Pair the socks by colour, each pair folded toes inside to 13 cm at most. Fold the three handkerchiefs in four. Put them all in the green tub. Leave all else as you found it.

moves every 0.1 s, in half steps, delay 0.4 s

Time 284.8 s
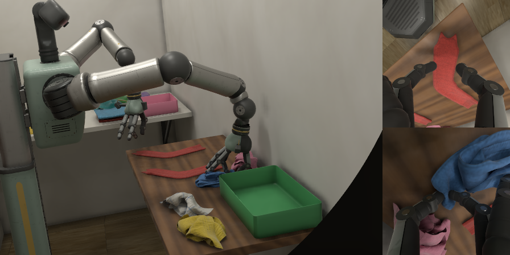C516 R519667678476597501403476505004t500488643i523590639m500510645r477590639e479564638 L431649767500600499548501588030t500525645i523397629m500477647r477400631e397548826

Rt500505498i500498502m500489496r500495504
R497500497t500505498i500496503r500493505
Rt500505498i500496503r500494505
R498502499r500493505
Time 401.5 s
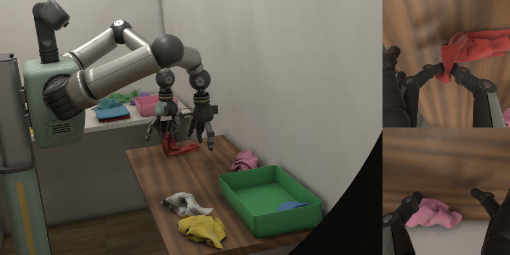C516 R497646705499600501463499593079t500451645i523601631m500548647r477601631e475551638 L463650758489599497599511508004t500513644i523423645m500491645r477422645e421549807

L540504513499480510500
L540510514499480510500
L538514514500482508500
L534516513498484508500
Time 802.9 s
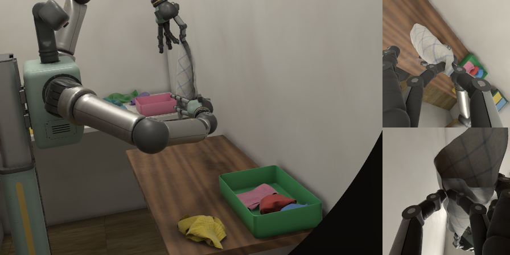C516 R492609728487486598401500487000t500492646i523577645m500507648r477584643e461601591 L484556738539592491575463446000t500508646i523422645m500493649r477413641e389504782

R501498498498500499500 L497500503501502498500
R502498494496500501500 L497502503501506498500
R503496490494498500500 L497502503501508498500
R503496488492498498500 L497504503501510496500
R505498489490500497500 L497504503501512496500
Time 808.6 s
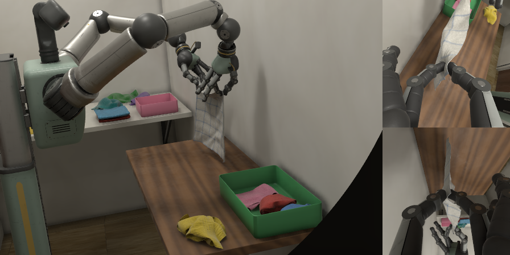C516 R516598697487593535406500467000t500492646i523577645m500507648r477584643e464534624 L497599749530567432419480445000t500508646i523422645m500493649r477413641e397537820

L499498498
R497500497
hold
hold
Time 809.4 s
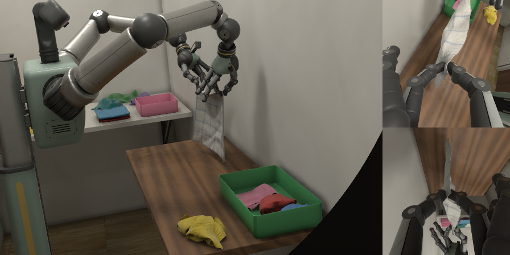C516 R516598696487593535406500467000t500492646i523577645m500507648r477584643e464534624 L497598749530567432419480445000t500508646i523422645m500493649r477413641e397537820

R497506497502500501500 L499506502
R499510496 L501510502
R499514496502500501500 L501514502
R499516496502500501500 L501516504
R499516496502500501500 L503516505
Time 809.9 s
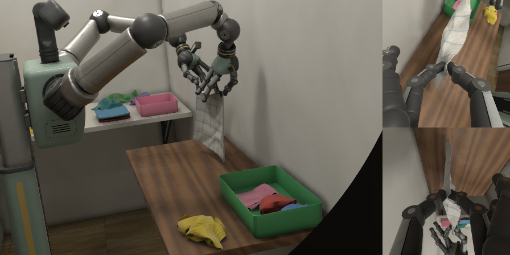C516 R516599696487593536406500467000t500492646i523577645m500507648r477584643e465534623 L497599749530567432419480445000t500508646i523422645m500493649r477413641e398537820

R499514496502500501500 L503516505
R497514495502500501500 L501516504
R497512497502500501500 L501512502
R499508498502500501500 L499506502
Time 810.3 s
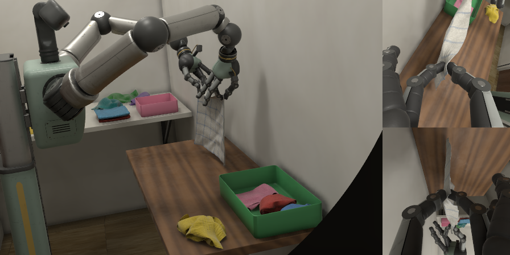C516 R517602696486592537406500467000t500492646i523577645m500507648r477584643e465537621 L498603750530567432419480445000t500508646i523422645m500493649r477413641e399539820

hold
L498500499
hold
L498498499
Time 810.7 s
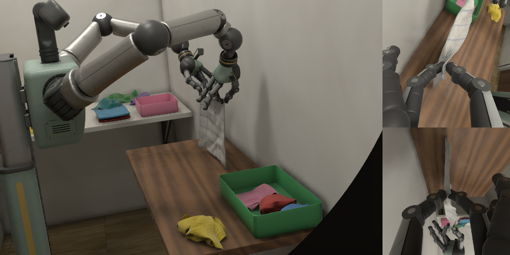C516 R517605695486591538406499467000t500492646i523577645m500507648r477584643e466539620 L499606751530567432419480445000t500508646i523422645m500493649r477413641e400540820

hold
hold
hold
R496504499 L498504499
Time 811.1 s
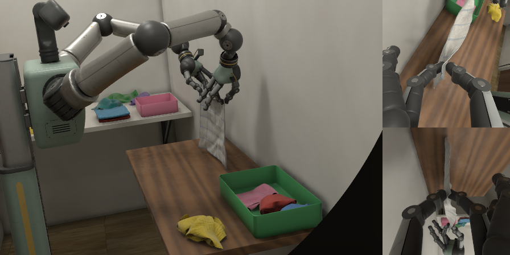C516 R517605695486591538406499467000t500492646i523577645m500507648r477584643e466539619 L499606751530567432419480445000t500508646i523422645m500493649r477413641e400540820

R497510497502500499500 L496508499499500502500
R497512495 L494512498499500504500
R495512495 L495512497499500504500
R493512496 L494512498501500504500
R493512496502500499500 L492510498501500504500
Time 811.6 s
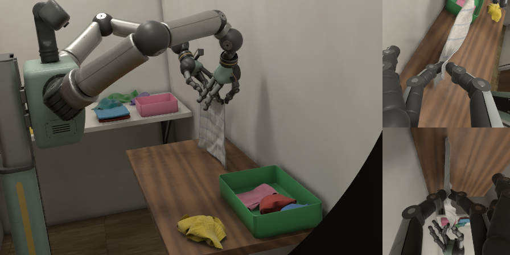C516 R517606695486591538406500467000t500492646i523577645m500507648r477584643e466540618 L499607751530567432419480445000t500508646i523422645m500493649r477413641e400541820

R491510496 L488508497
R487506495 L485506494
R479504494 L481504495
R475504493 L477504494
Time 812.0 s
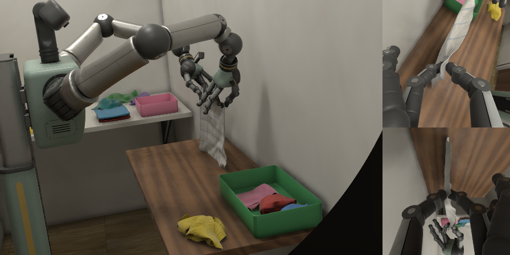C516 R516609694487591539406501466000t500492646i523577645m500507648r477584643e466542616 L498610751527568432420477445000t500508646i523422645m500493649r477413641e401541820

R473504491 L471504492
R470504490 L470504490
R468504490 L470506490
R470506490 L470508490
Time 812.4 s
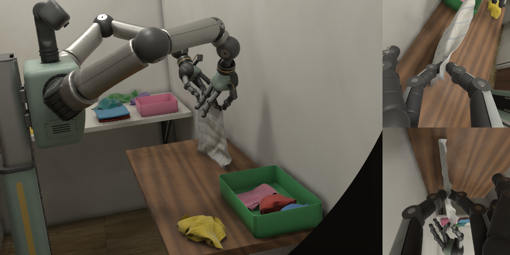C516 R513611693487591540406501467000t500492646i523577645m500507648r477584643e466543611 L495611750527568432420476445000t500508646i523422645m500493649r477413641e399542821

R469508492499500502500 L469508492500502500500
R469510492 L471508492
R471510491 L471510492e491498504
R470512490 L470512490
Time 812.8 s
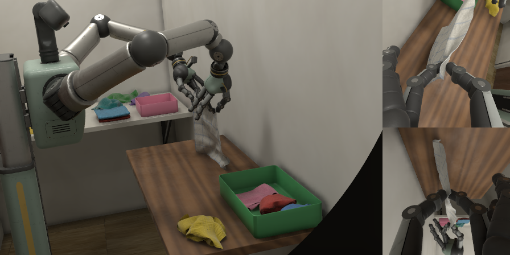C516 R507612691487591540406502467000t500492646i523577645m500507648r477584643e464545606 L489613748527568432420476445000t500508646i523422645m500493649r477413641e396542824

R470512490 L470512490
R471514491 L471514491e491516512
R471514492e492506483 L471516492e492524516
R471516492e492506483 L471518492e493522513
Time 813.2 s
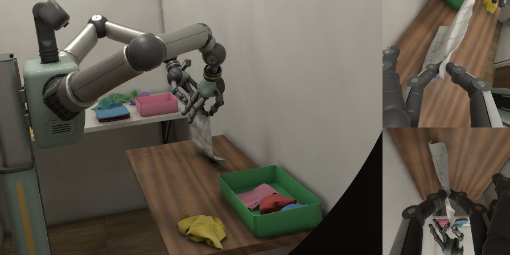C516 R501614689487591540406501467000t500492646i523577645m500507648r477584643e462547601 L483615746526568432420476445000t500508646i523422645m500493649r477413641e393542825

R473516493e494510484 L473518493
R473520491e496514484 L473518491
R475520492e497512487 L475520492
R475522492e497512487 L477522492e497520510
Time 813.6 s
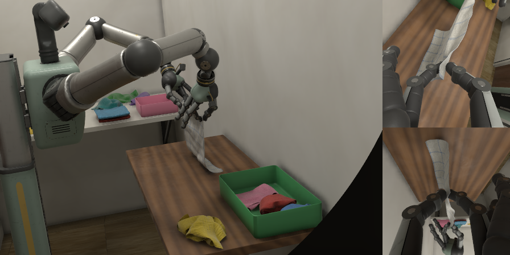C516 R495618688487591540406501467000t500492646i523577645m500507648r477584643e460549596 L477618744527568432420476445000t500508646i523422645m500493649r477413641e390546828

R477522494 L479522494e498530514
R479522494 L479522494e496526514
R481520495 L479520494
R481520493 L481518493
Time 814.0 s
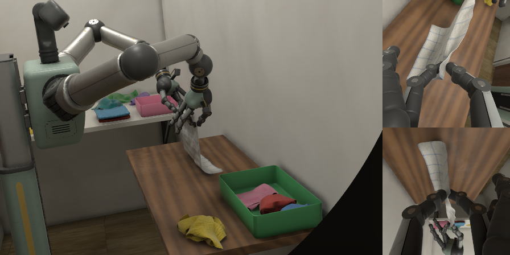C516 R490622686487591540406501467000t500492646i523577645m500507648r477584643e459552593 L471623743526568432420476445000t500508646i523422645m500493649r477413641e388548830

R483520494 L483520494
R485520494 L485520496
R486520496 L486520496
R488518497 L488518497
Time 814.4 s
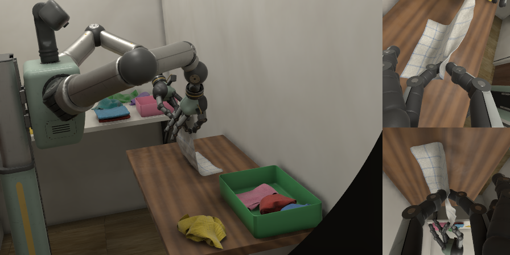C516 R486628685487591540406501467000t500492646i523577645m500507648r477585643e458554590 L467628741526568432420476445000t500508646i523422645m500493649r477413641e388552832

R488516497 L488518497
R490514497 L490514497
R492508498 L494508498e503512503
hold
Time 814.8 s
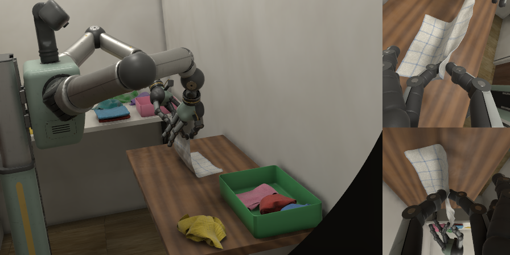C516 R483632684487591540406501467000t500492646i523577645m500507648r477585643e457557589 L465632740526568432420476446000t500508646i523422645m500493649r477413641e388555833

hold
hold
hold
hold
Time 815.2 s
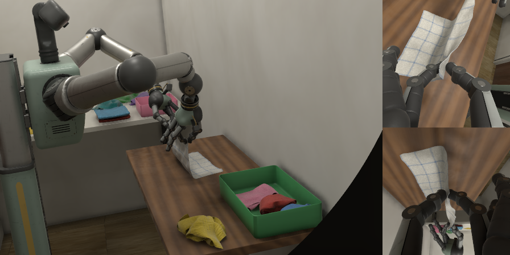C516 R482634683487591540406501467000t500492646i523577645m500507648r477585643e457558588 L463635740526568432420476445000t500508646i523422645m500493649r477413641e388557833

R498502499 L496502499499498502500
R498508499499500502500 L494508500501496502500
R498512499499500504500 L494514500501494504500
R498512499499500504500 L496516501501494504500
R498514499499500504500 L496516501500494506500
R498516499499500504500 L496516501500494506500
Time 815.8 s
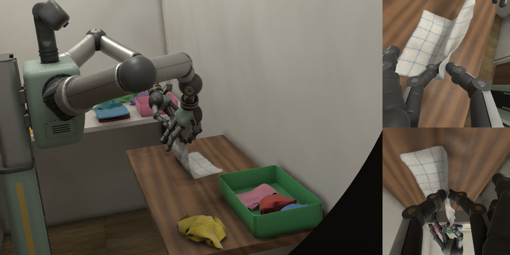C516 R482635683487591540406501467000t500492646i523577645m500507648r477585643e457558588 L463636740526568432420475445000t500508646i523422645m500493649r477413641e388557833

R500518500498500506500 L498518501503494505500
R500518500498502506500 L499520504503494503500e508516502
R506520502496502507500 L503522505504496499500e507522504
R511522505496500507500 L507522506505496497500e513518497
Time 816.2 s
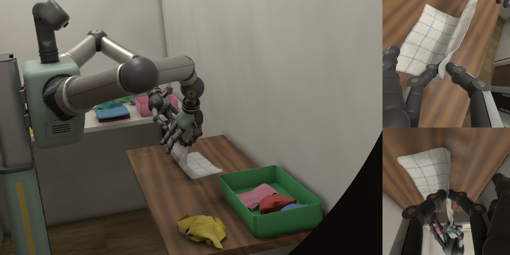C516 R482638683484590539406498467000t500492646i523577645m500507648r477585643e459559589 L462639740527570434424473441000t500508646i523422645m500493649r477413641e389558833

R516524508498498508500 L513522507507496498500e518510494
R520524509497500510500 L514520508507496498500
R520524509497500510500 L516520508507496498500
R520524509498500508500 L516522508507496498500
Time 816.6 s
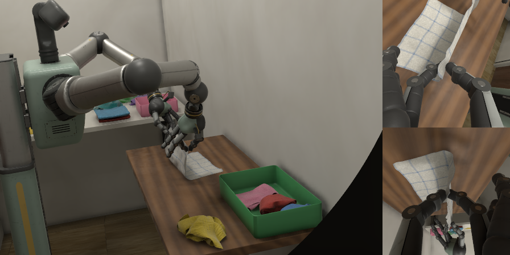C516 R483643684479590538406492467000t500492646i523577645m500507648r477585643e462560593 L463644741528572436426474438000t500508646i523422645m500493649r477413641e391561834

R520524509496500507500 L516522508509494496500
R522524510496500507500 L518522509509494496500
R522522510498500508500 L520520509509494496500
R522520510498500508500 L520520509509494496500
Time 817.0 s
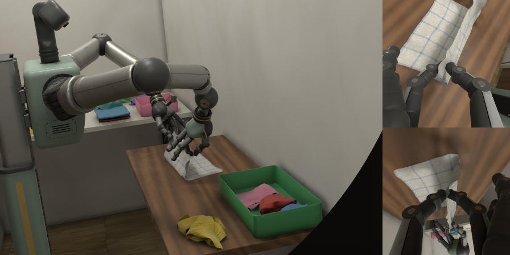C516 R487648686473589536407485467000t500492646i523577645m500507648r477585643e467562600 L467649743531574441428478434000t500508646i523422645m500493649r477413641e394562832

R520520509498500508500 L518518509509494496500
R520518509498500506500e517504539 L516516508509494498500
R518516509497500503500 L517514506509494498500
R516512508497500503500 L515512506509494498500
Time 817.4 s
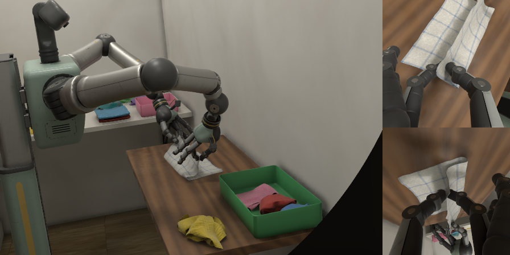C516 R492653688467588534408478468000t500492646i523577645m500507648r477585643e472564608 L472654745535577447430484430000t500508646i523422645m500493649r477413641e399563830

R514512508499500504500 L513510505509496498500
R515510506499500504500 L513510507509496498500
R513510505 L513510505509496498500
R511508507499500504500 L511508505507496498500
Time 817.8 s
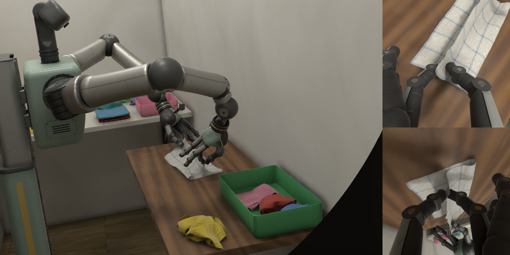C516 R497657690463587533409473468000t500492646i523577645m500507648r477585643e475565616 L476658747539580454433490426000t500508646i523422645m500493649r477413641e403563828

R509506504 L507506504507496498500
R507504504499500502500 L505504503
R504502501 L504502501502498499500
hold
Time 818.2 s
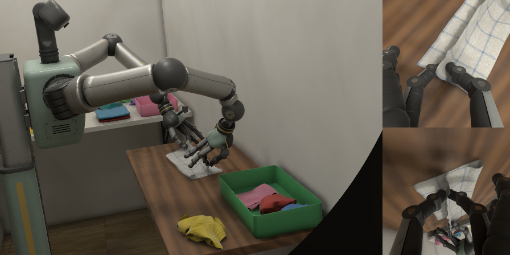C516 R500660692460586532410470468000t500492646i523577645m500507648r477585643e477566621 L479661748541582460435495424000t500508646i523422645m500493649r477413641e406563826

hold
R498498499
hold
hold
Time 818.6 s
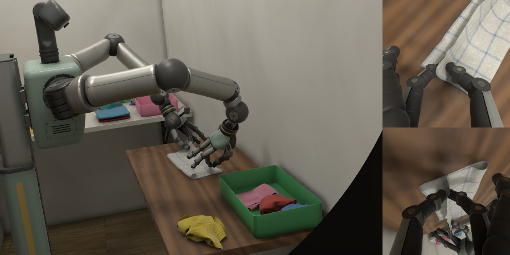C516 R502661693459585532411469468000t500492646i523577645m500507648r477585643e477567623 L481662749543583463437498423000t500508646i523422645m500493649r477413641e408563825

R502500501 L501500502502500501500
R507504504 L503502503
R511508507 L505502503502498501500e510498492
R513508507 L507504504e510496492
R514508508 L509504504
R514508508 L509504506502498501500
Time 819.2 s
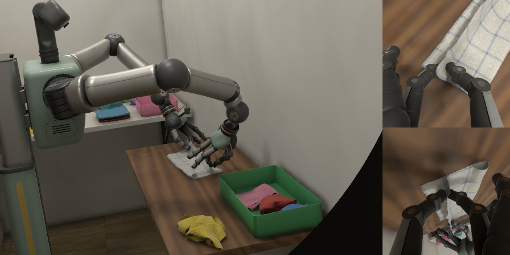C516 R503662693459585532411469468000t500492646i523577645m500507648r477585643e478567624 L481662749542583464437499422000t500508646i523422645m500493649r477413641e408563824

R513508505 L507504506
R509506504 L505502503
R504502501501500496500t500507496i500507497m500489494 Lt500493497i500494497m500513494r500497497
R500498500502502494500t500504498i500514492m500494497r500510493 L500498500t500496498i500486492m500507496r500490492
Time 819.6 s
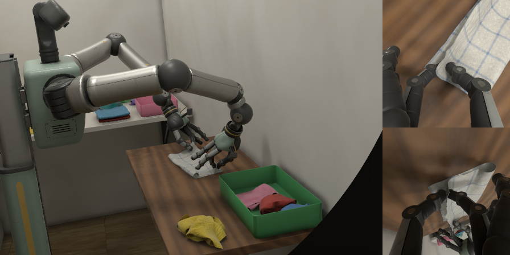C516 R507664695459585532411468468000t500492646i523577645m500507648r477585643e479569629 L484664750543584465438499422000t500508646i523422645m500493649r477413641e410562823

R502496501502502492500t500498499i500521487m500501499r500517488 L502498501t500502499i500483490m500499498r500487490
R502496501502500492500t500500499i500518487m500499499 L504498501t500499499i500484489m500502498r500488491
R504498501502500492500t500497499i500512491m500502499r500510492 L505500503t500502500i500487490m500500498r500493494
R504498501502500492500t500493499m500506499r500507494 L505500503t500505499m500496498
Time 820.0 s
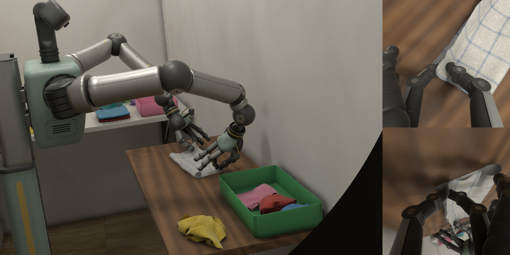C516 R508665696460586532410470468000t500492646i523584642m500507648r477586642e479569629 L485664751543584466438499421000t500508646i523416642m500493649r477410639e410563823

R506498502503500490500t500489499m500511499r500504496 L505498503t500510499m500491498
R508498502504500486500 L507496504502498501500t500511499i500499499m500490499
R510496503505500487500t500495500m500505500r500501499 L511496507t500507500m500493500
R512494503505500489500 L513496507502498501500m500497501
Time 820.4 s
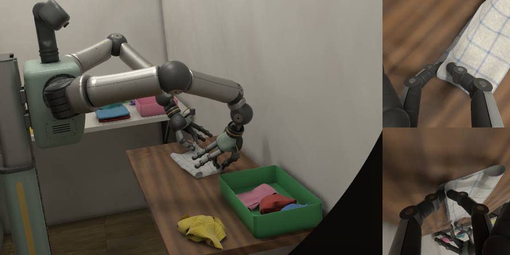C516 R509665696465588534408476468003t500489645i523602629m500510647r477600631e478569627 L486664752543584466438499421001t500510645i523399630m500491646r477398630e411563823

R512494503503500488500 L513496507502498501500
R512496503503500488500 L513496507502498501500
hold
R500498500 L501498502
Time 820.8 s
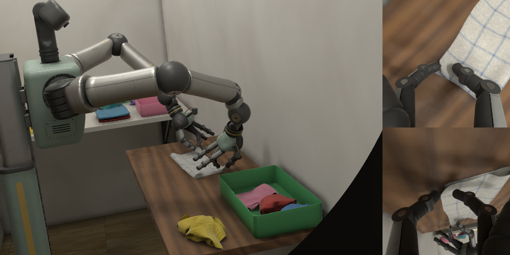C516 R512664697473589536407485467019t500481645i523603629m500518646r477603629e478569623 L489664753543584467439500421019t500519644i523398629m500482646r477398629e412563822

hold
hold
R499492498501500498500t500499500 L498494501498498501500
R499486496501498496500m500501500 L497488503495496503500
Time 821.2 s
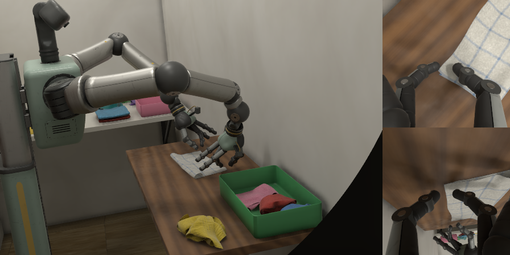C516 R514664697478590538406491467019t500481645i523603629m500518646r477603629e477568622 L491664754543585468440500420020t500519644i523398629m500482646r477398629e412562821

R498484493502498494500 L495482505495494505500
R498482493502498494500t500499500m500502500 L495482505495494505500
R500480494502496494500 L497480505495494505500
R500480494502496494500t500498500 L497480505494494507500t500501500m500499500
R498480493500496494500 L494480507492492506500
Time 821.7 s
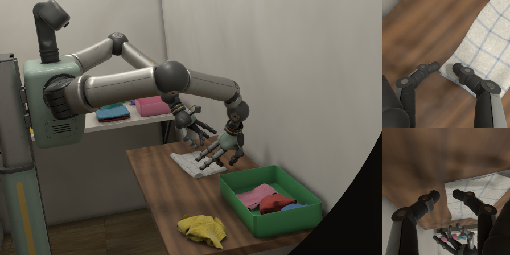C516 R514663697479590538406492466020t500480645i523603629m500518646r477603629e476567620 L490662755542585467441498419020t500519644i523398629m500482646r477398629e411562822

R498478493500498494500m500501500 L492480506492492506500
R495478495502498494500 L492478508492492506500
R497478495502496492500t500498500m500502500 L494478507492492508500t500501500m500499500
R497480495502496492500 L494478507492492508500
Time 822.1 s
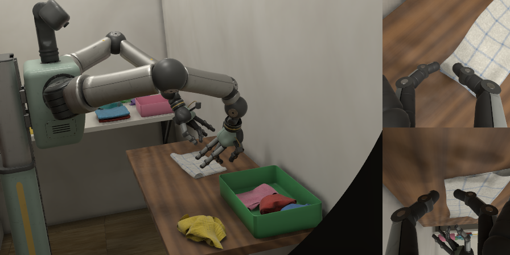C516 R514659695482591538407497464023t500479645i523603629m500520646r477603629e475565617 L490658756540585466446491416020t500520645i523398629m500482646r477398629e409560823

R497482495502496492500 L492480508492490508500t500501500m500499500
R495484497502494494500 L491480510491486510500
R496486499500490494500t500498500m500501500 L492480508491482512500
R496488499498488493500 L490480508490478514500
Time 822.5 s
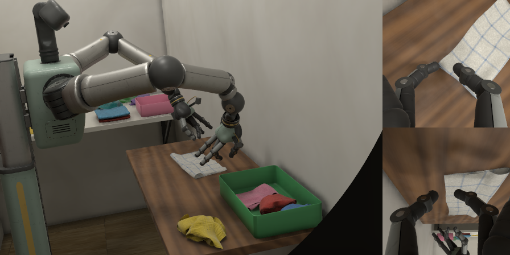C516 R514654694486591539408502462026t500477645i523603629m500521646r477603629e473562613 L489654757537585463452483414022t500521645i523398629m500481646r477398629e406559825

R494488498497486495500m500502500 L490480508490476514500t500501500m500499500
R494488500497484495500t500499500 L487480509490474516500
R494488500497484495500t500498500m500502500 L486480507489472518500t500501500e494490500
R492488500497484495500e499482512 L486480507489472518500
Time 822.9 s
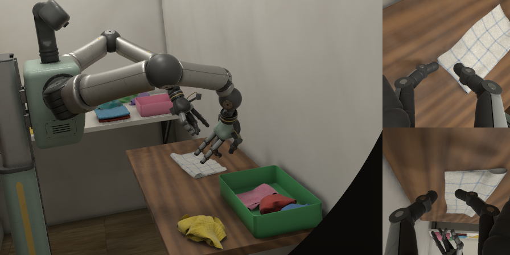C516 R514652693489592538410507457029t500476645i523603629m500522646r477603629e473560612 L487650759535585461464474410023t500521645i523398629m500480647r477398629e403559826

R492486500499484496500m500502500e498480514 L486480507489472518500
R494486500500484494500t500499500e500484515 L483478508489472518500
R492488500498484493500t500498500m500502500e500488515 L481478508489470518500t500501500m500499500
R492488500497484495500m500501500e503494513 L480480507489470518500
